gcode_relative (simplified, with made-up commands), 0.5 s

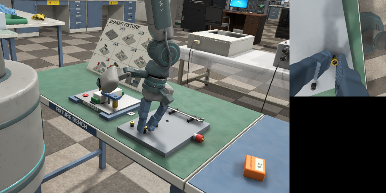R 445 -138 35, -16 8 -98, -89 42 18, 13. Base. Camera -78 -648 450, 66 64 -39, 72 -69 7

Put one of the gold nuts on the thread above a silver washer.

G91 G1 X22.8 Y69.2 Z43.0 A-0.3 B-0.4 C-7.7 S10.6
